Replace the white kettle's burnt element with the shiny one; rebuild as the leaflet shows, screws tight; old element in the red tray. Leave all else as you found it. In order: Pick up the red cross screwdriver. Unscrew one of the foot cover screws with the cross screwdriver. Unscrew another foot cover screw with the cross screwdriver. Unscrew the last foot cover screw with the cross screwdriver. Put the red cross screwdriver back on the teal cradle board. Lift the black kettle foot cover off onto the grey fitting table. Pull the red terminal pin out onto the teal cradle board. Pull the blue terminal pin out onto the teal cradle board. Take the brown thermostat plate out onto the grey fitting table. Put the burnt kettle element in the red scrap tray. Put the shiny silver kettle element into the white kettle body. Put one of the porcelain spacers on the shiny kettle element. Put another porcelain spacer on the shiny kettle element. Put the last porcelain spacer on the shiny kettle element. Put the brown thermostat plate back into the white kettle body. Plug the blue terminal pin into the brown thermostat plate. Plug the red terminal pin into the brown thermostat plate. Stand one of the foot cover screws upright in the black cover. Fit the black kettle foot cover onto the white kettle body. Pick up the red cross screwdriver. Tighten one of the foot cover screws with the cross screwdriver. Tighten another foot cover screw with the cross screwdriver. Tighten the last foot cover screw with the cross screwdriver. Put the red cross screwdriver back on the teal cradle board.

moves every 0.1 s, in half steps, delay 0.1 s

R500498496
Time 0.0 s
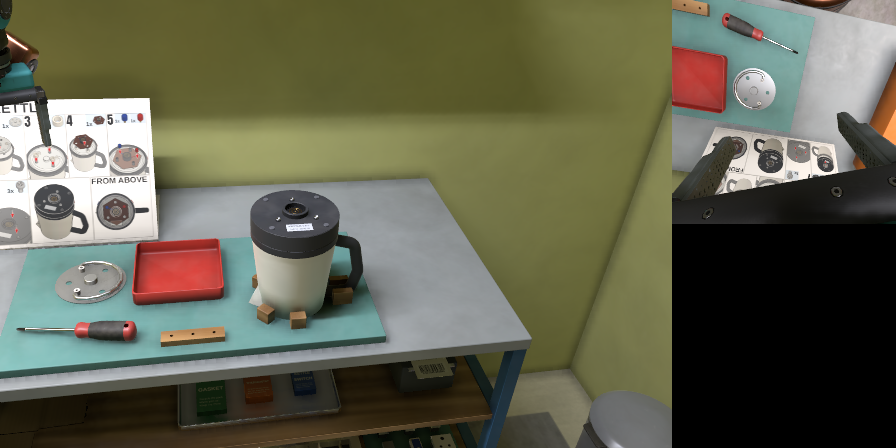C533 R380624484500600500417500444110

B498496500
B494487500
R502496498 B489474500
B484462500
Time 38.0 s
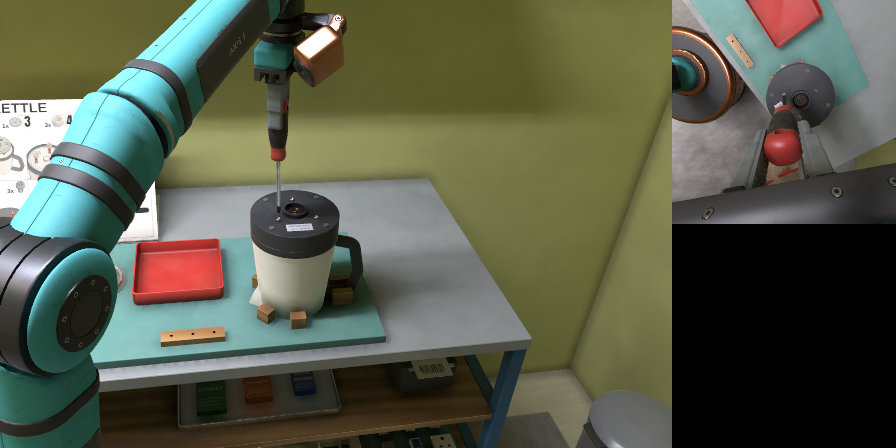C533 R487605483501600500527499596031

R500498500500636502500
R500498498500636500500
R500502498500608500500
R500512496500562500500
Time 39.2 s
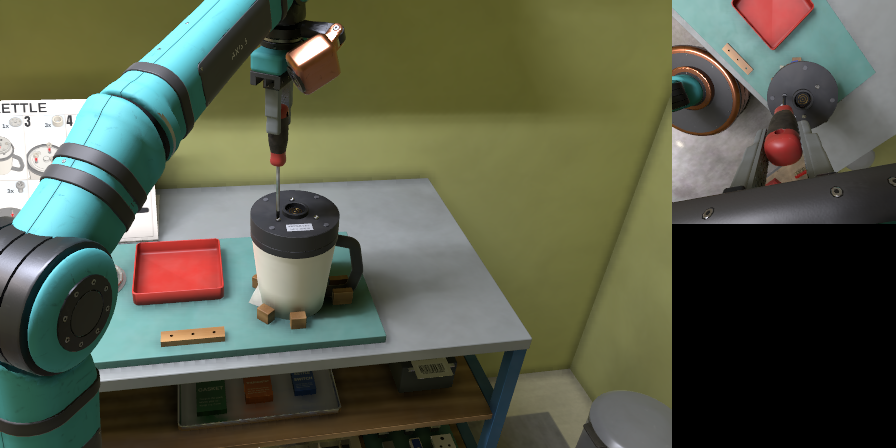C533 R487607483500600499513501599031

R501496494502366500500
R501496494500364500500
R500496496500364500500
R500496496500364500500
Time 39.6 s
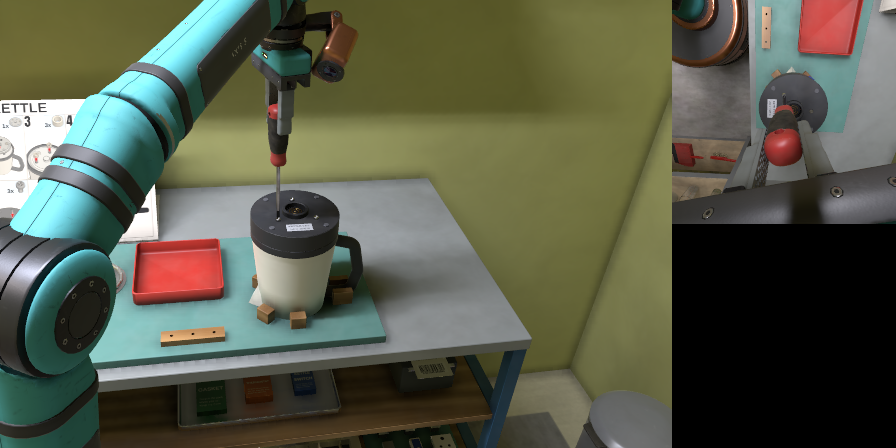C533 R487607483500600500437500577031

R500496496502364500500
R502498496502364500500
R502498496502366500500
R502496496500366500500
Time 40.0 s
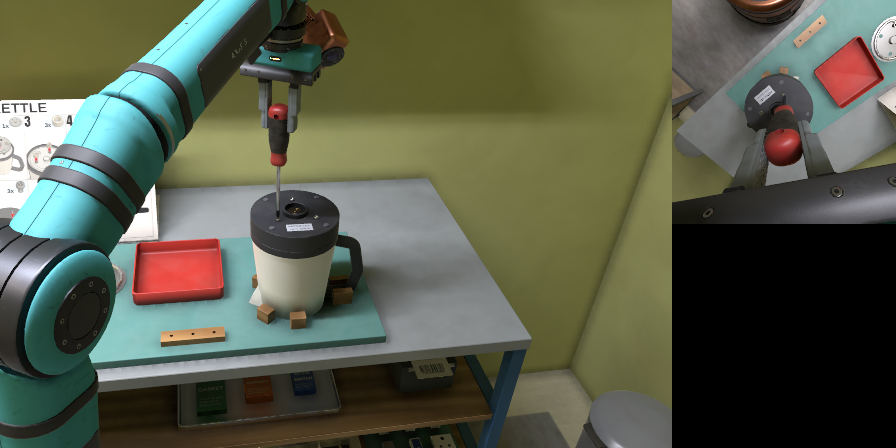C533 R488607483500600500400500507031

R500496496500364500500
R500496498500364500500
R500496498500364500500
R502496498500364500500
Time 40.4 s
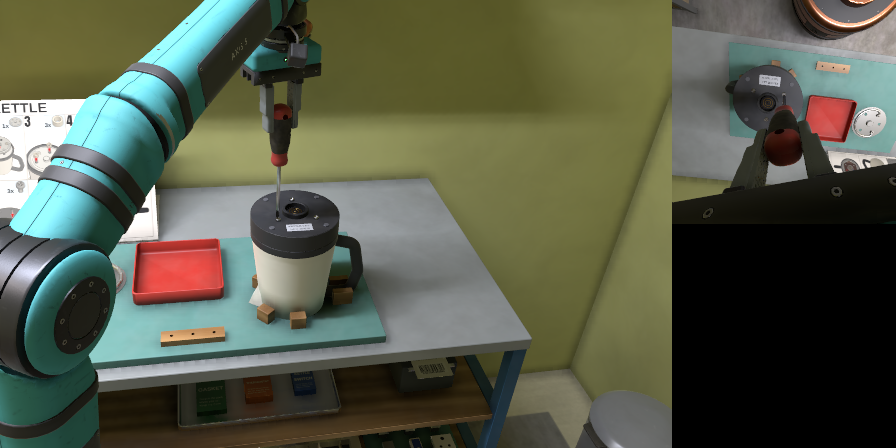C533 R488607483500600500420500440031

R500498498500364500500
R500498498500364502500
R500498500500364500500
R500496500500364500500
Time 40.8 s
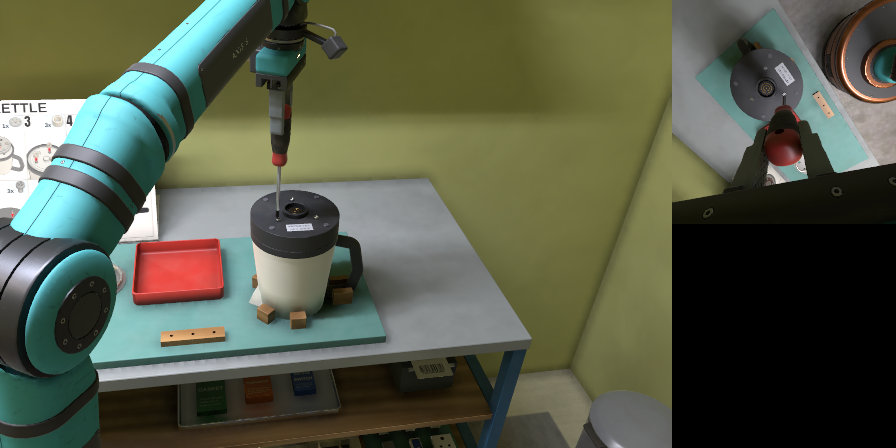C533 R488607483500600500489500401031

R498496498500386500500
R498496498498428500500
hold
hold
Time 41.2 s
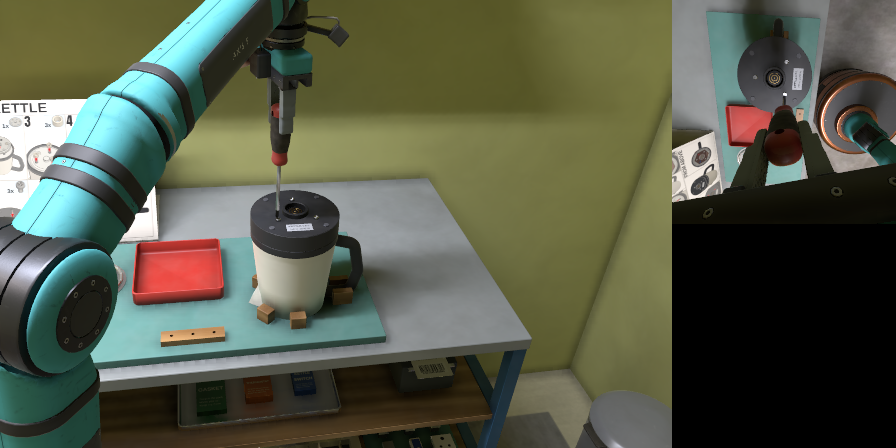C533 R488607483500600500548500412031

R500498496500498500500
hold
R498496496
hold
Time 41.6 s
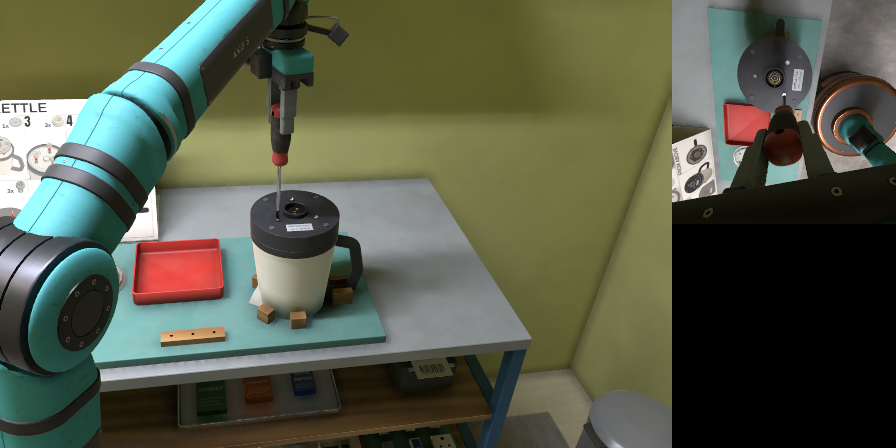C533 R488607483500600500549500413031

hold
R500488498
R500478496
R500466496
R498460496
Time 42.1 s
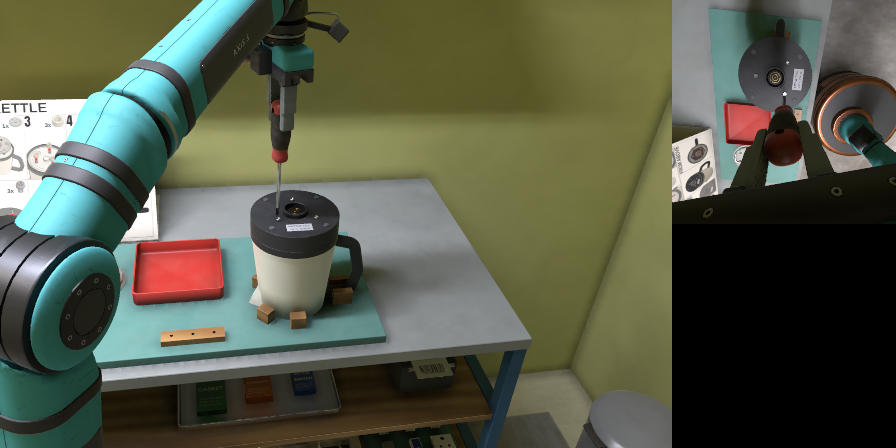C533 R488605483500600500549500413031

R498464498
R498474498
R500484496
hold
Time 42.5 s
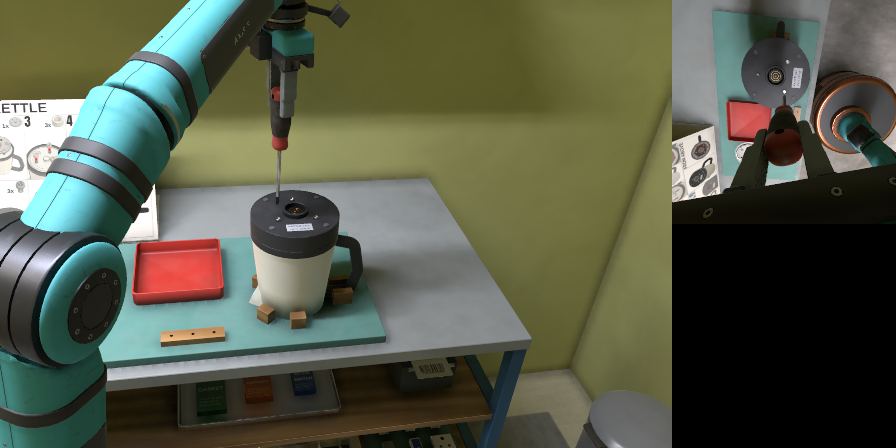C533 R488600484500600500549500413031

hold
hold
R500514496
R502528496502506500500
R503530494502544500500
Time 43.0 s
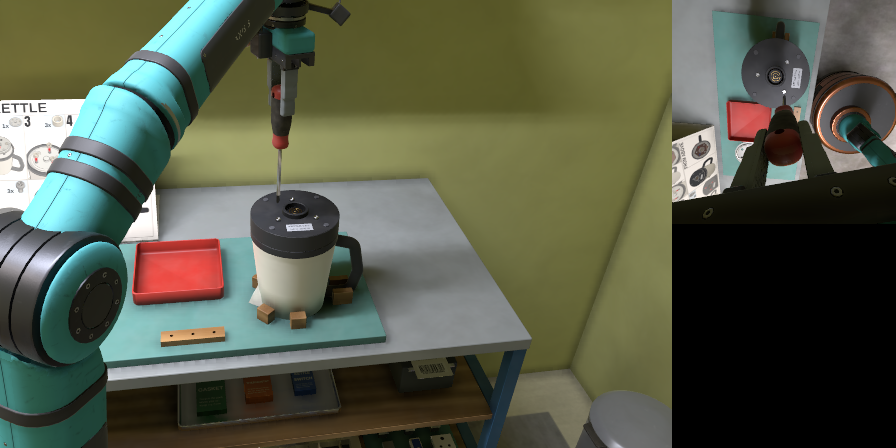C533 R488601483500600500549500413031

R501518494500588500500
R501506494500620500500
R501502494500632500500
R499498494502634500500
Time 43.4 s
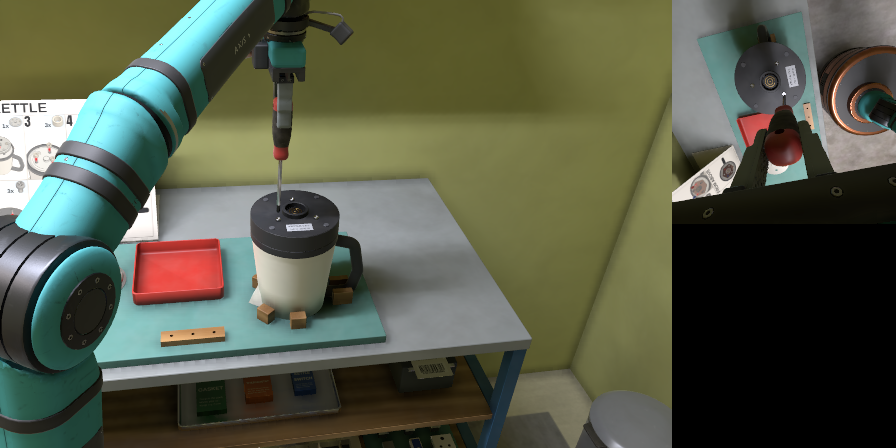C533 R488604483500600500510500401031

R499496492502634500500
R497496494500636500500
R497498494500636500500
R496498496500636498500
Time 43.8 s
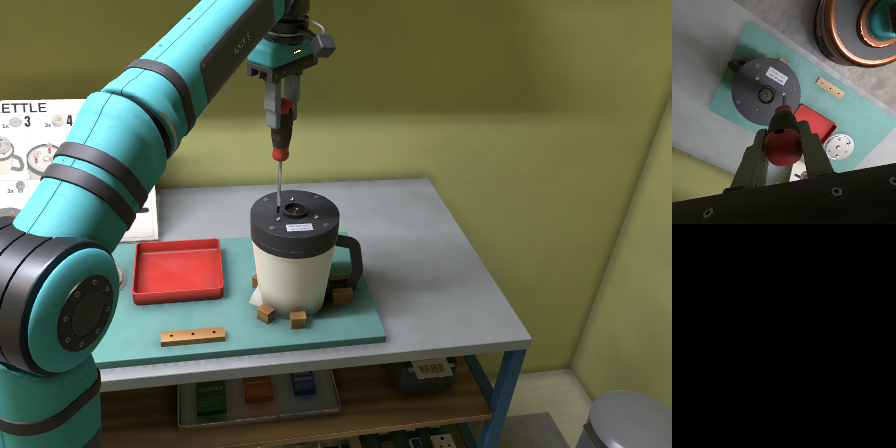C533 R488604482500600500435500424031

R496496496500634498500
R496496496500634498500
R496496496500634500500
R494498497500636500500
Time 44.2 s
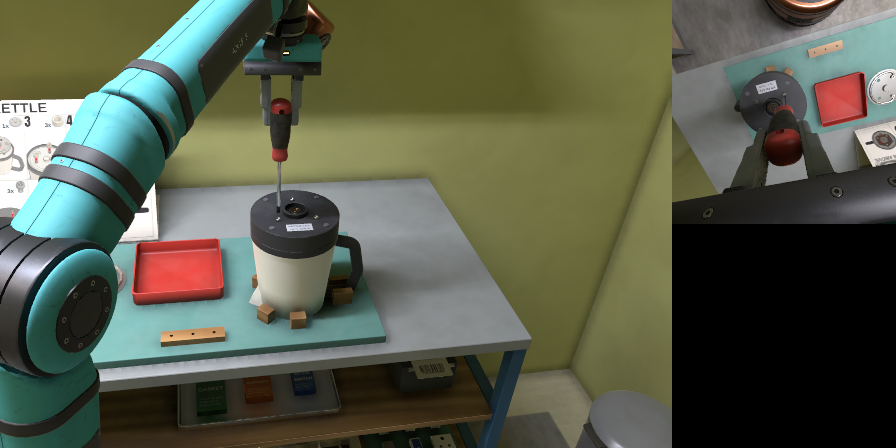C533 R488604482500600500400500495031

R494496497500636500500
R496496500500636500500
R498496500500636500500
R498498500500636500500
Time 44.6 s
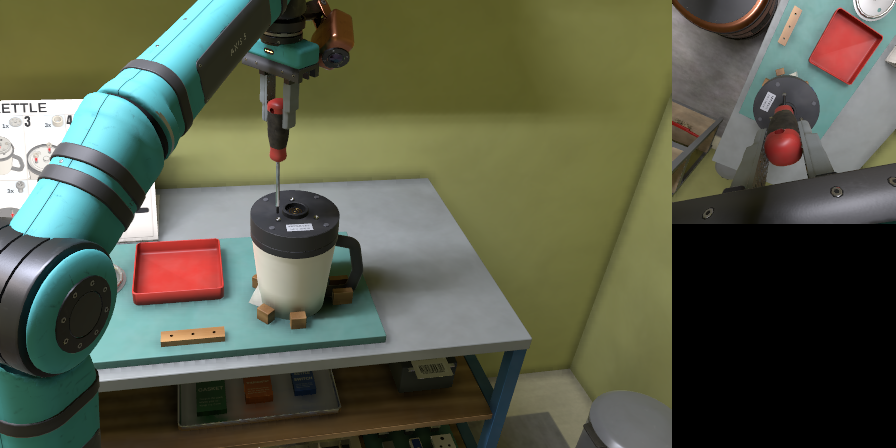C533 R487604482500600500435500576031

R498498500500636500500
R498496500500636500500
R500496500500636500500
R500496500500634500500
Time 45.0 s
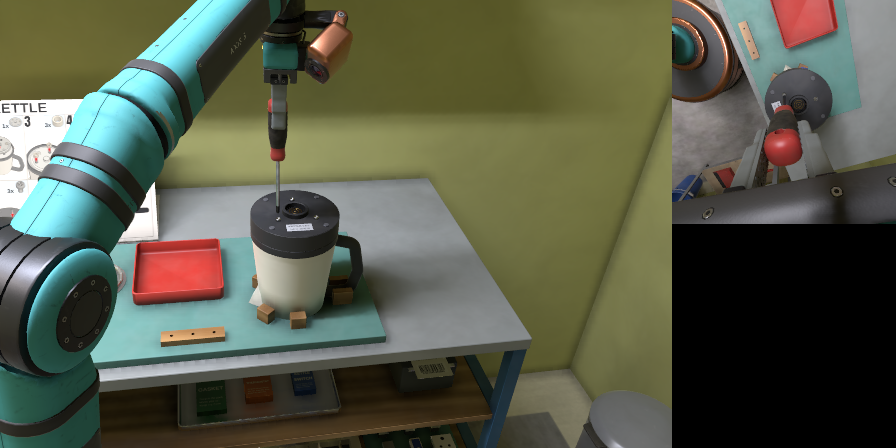C533 R487604483500600500512500599031

R502498500500634500500
R502498500500636500500
R502498500500634502500
R502504498500600502500
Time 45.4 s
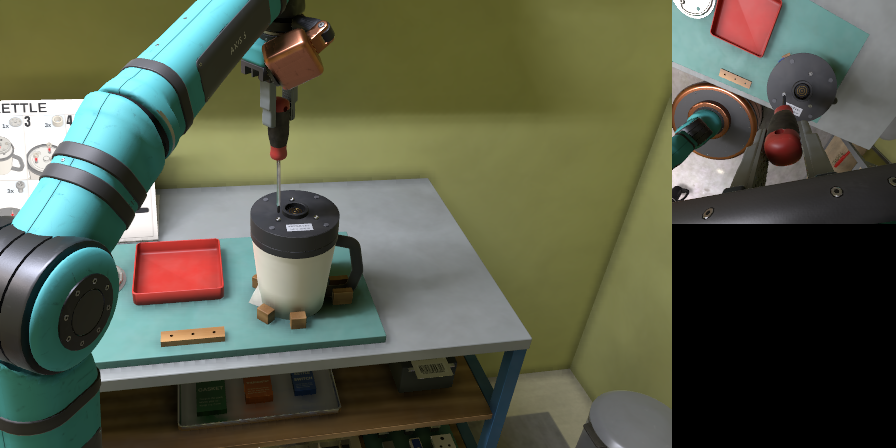C533 R487604483501600500574499568031

R500512498500552502500
R498514496500482500500
R496506496500424500500
R497500494500386500500
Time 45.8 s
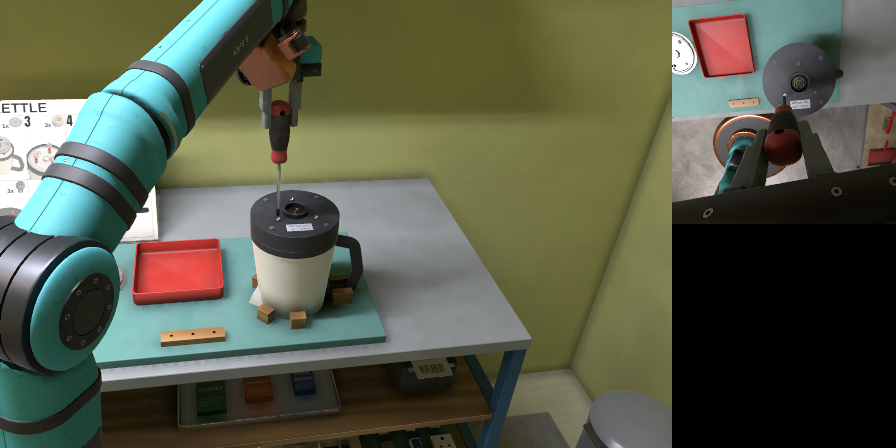C533 R487607484500600500591500540031

R497498494500370500500
R499498494502366498500
R499496494502366498500
R499496494502366498500
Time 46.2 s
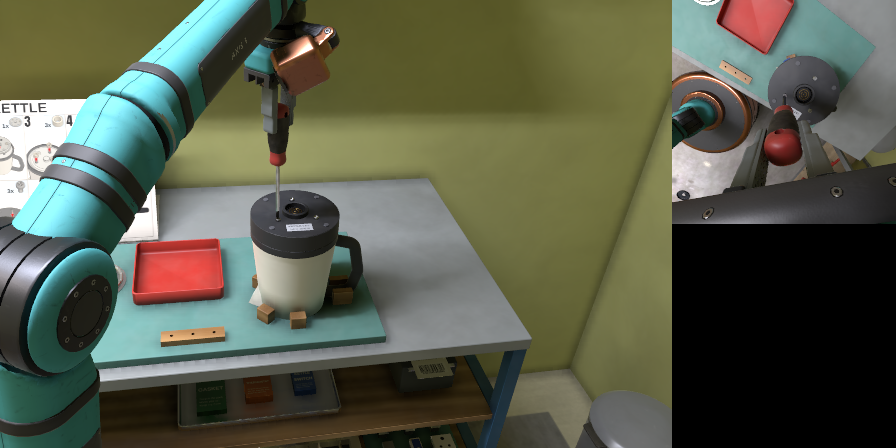C533 R487607483500600500538500593031

R499496494500366500500
R499496494500364500500
R501496494500364500500
R501496492502364500500
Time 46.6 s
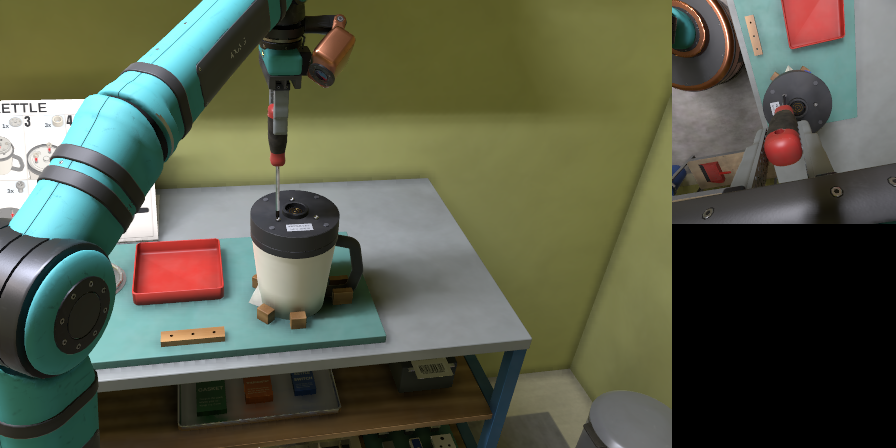C533 R487607483500600500469500595031

R503498492502366500500
R503498494502366500500
R502498496500366498500
R502496496500364498500
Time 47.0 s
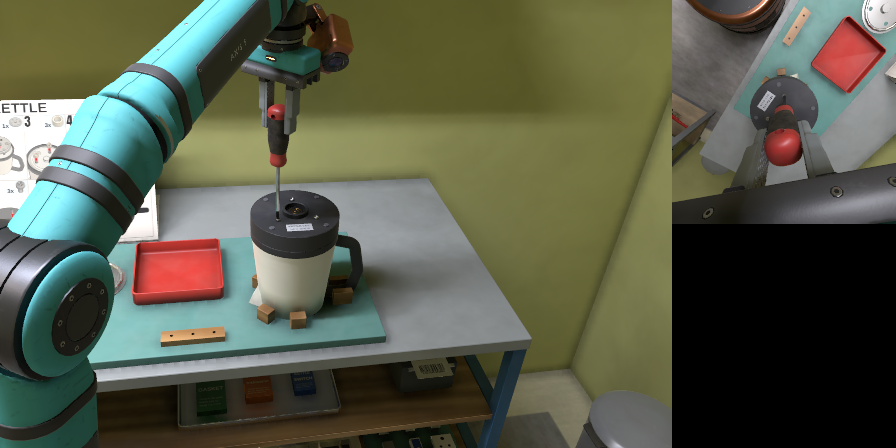C533 R487607482500600500410500543031

R502496496500364500500
R504496496500364500500
R504496498500364502500
R502496500500364500500
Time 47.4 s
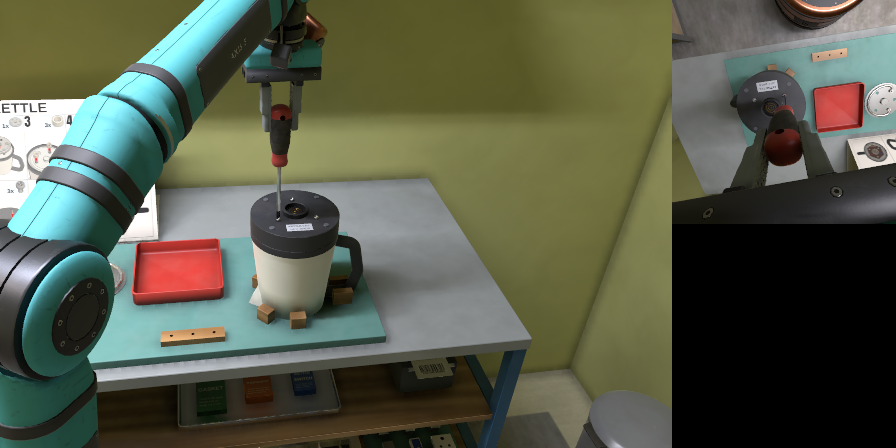C533 R488607482501600500411500454031

R502496500500364500500
R500498500500364500500
R500498500500364502500
R500498500500364502500
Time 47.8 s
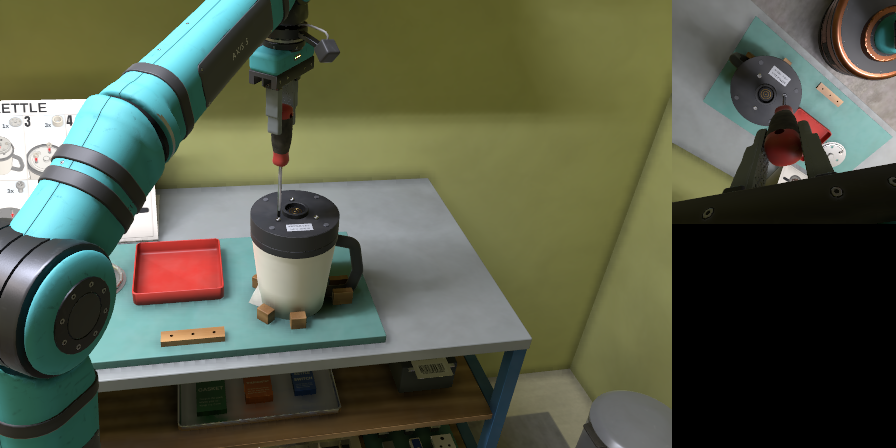C533 R488607483501600500463500407031

R500496500500366500500
R500496500500394500500
R500496498500436500500
R500498498
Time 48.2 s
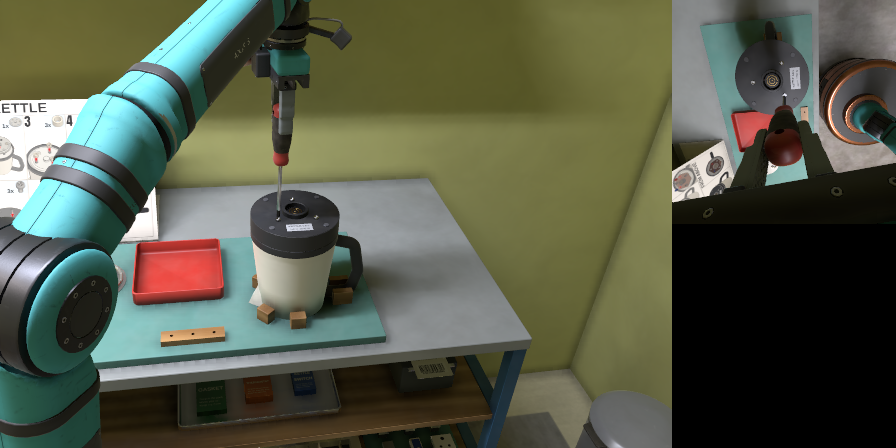C533 R488607483500600500539501408031

hold
hold
R498496496500500498500
hold
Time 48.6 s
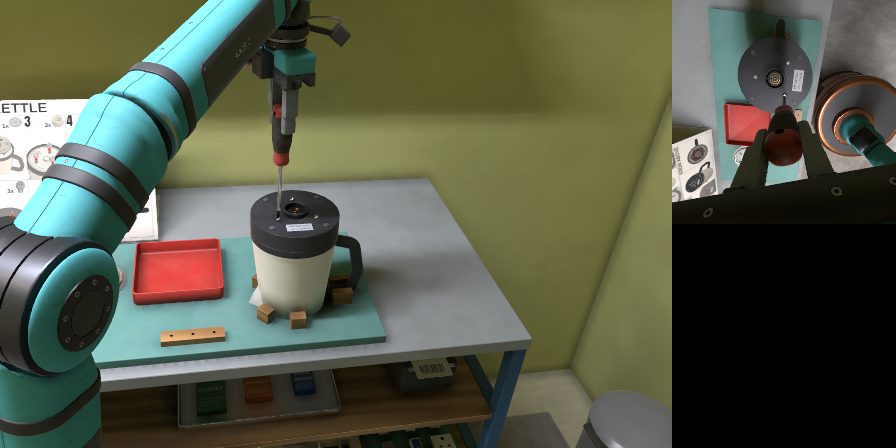C533 R488607483500600500549500413031

hold
R498486496500518500500
R500472496500542500500
R500462496500578500500
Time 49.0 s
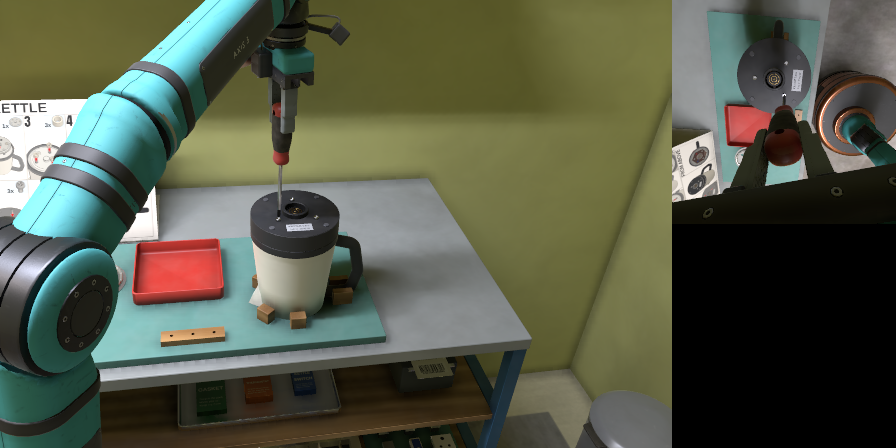C533 R488606483500600500545500410031

R501460494500608500500
R499472494502628500500
R499482492502634500500
R497492492502636500500
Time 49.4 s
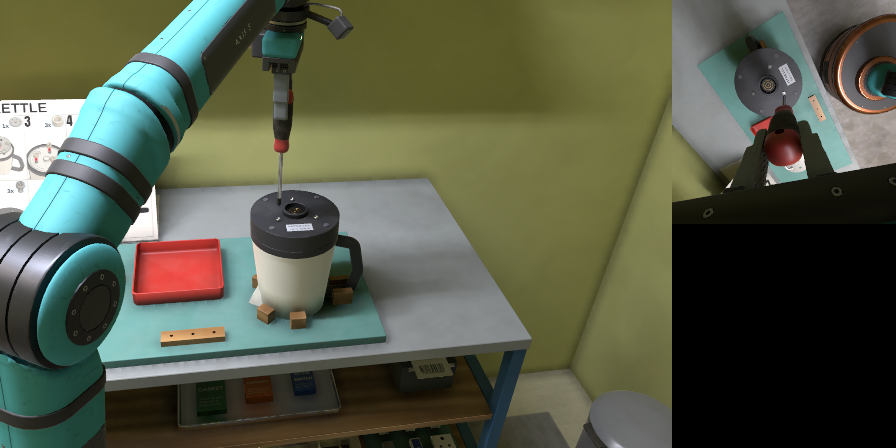C533 R488600483500600500473500404031

R497496494502636500500
R497496494500636500500
R497496494500636500500
R496496496500636500500
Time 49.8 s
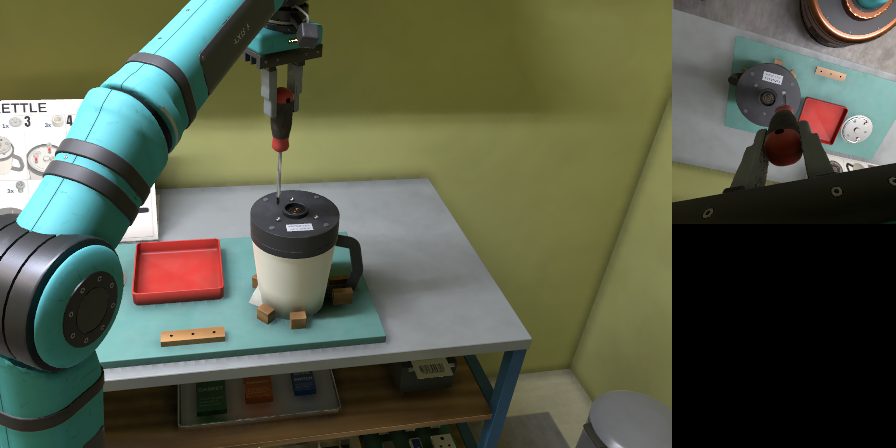C533 R488600482500600500416500445031

R496498496500636498500
R494498497500636498500
R494498497500636500500
R496496500500636500500
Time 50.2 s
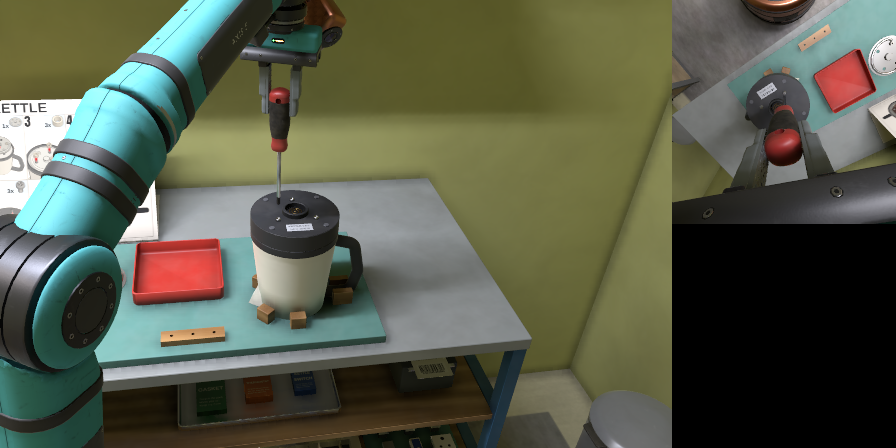C533 R487600482500600500406500534031

R496496500500636500500
R498498500500636500500
R498498500500636500500
R498496500500638500500
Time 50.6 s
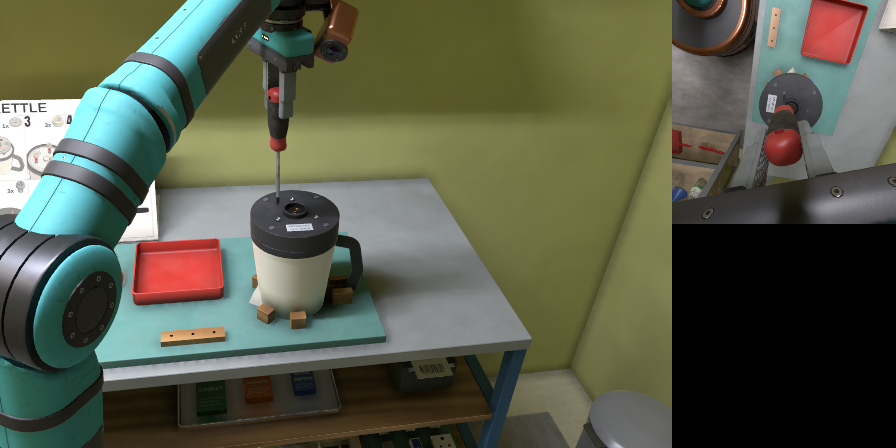C533 R487600483500600500460500592031

R498496500500638500500
R500496500500636500500
R500496500500636500500
R502498500500628500500
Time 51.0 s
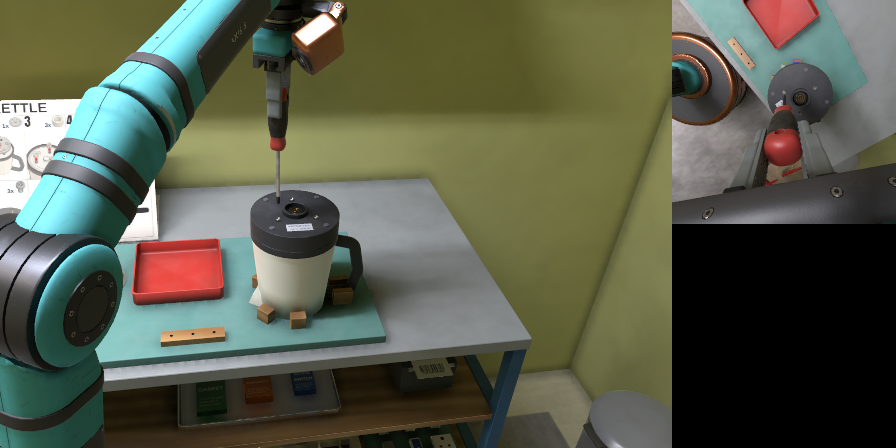C533 R487600483500600500531500595031

R500498498500592500500
hold
R498496496500516502500
hold
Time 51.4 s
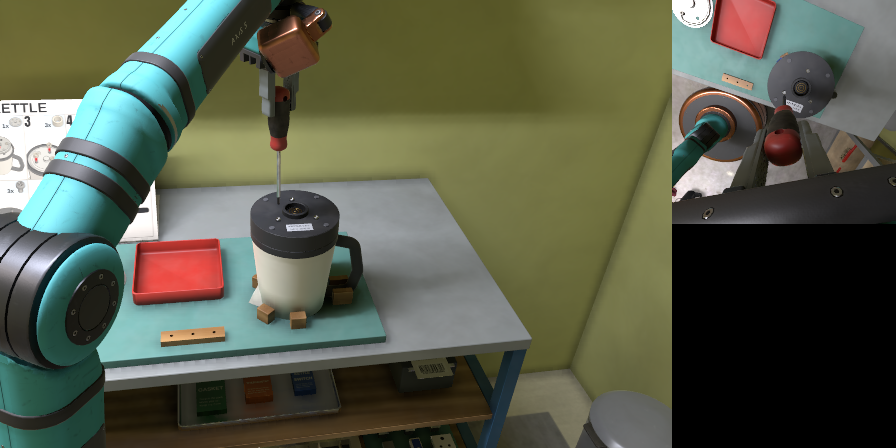C533 R487600483500600500573500569031

R500496498
hold
hold
R500520496
R500540496502502498500
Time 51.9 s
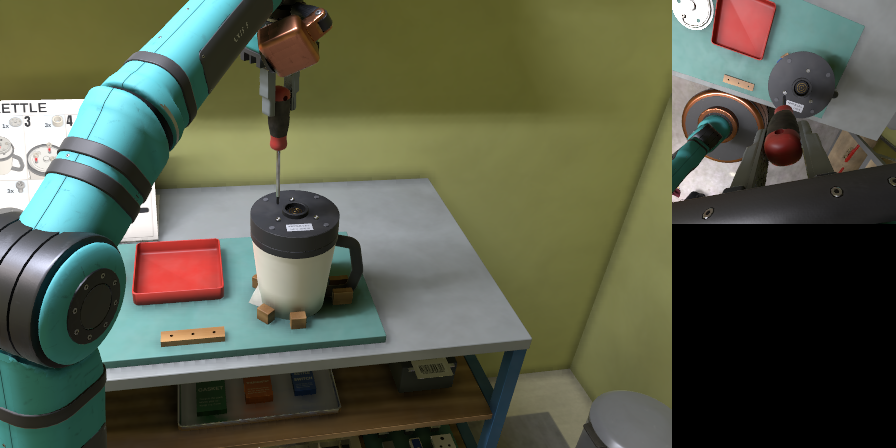C533 R487600483500600500573500568031

R500546496
R498536496500494500500
R498520496500454500500
R498508496500410500500
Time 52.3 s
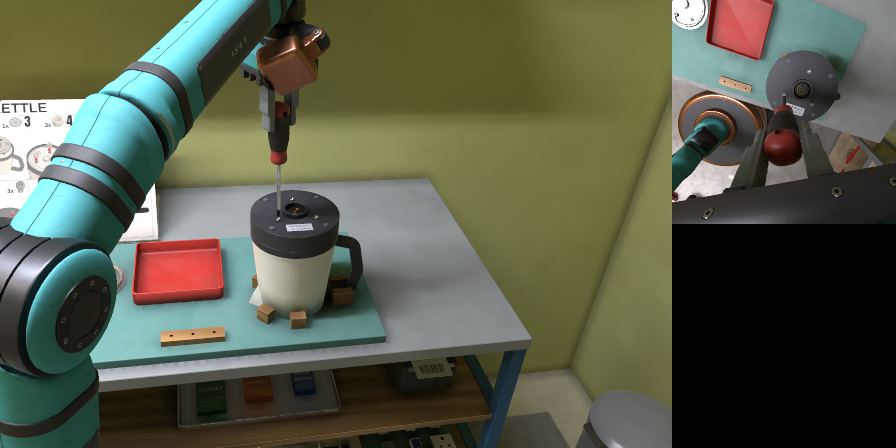C533 R487607483500600500573500568031

R498504496500380500500
R500504496500368500500
R500504496500364500500
R500504496500364500500
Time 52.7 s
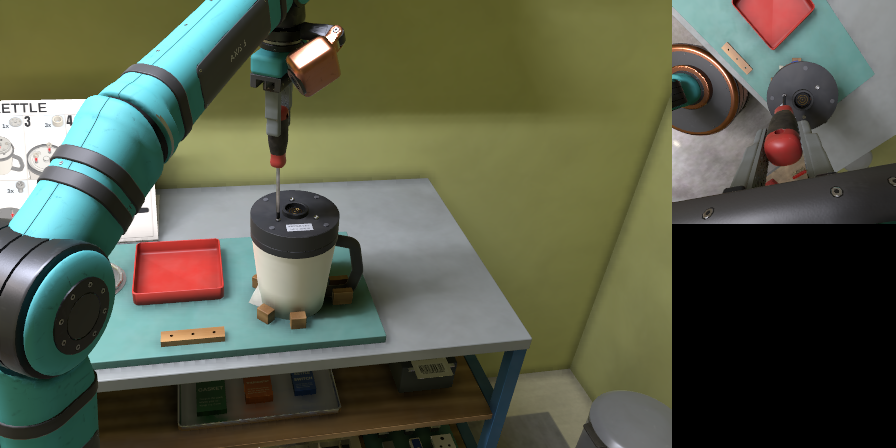C533 R487608483500600500521500598031

R500504496500364498500
R500502496502364498500
R500502496502364500500
R502502496502362500500
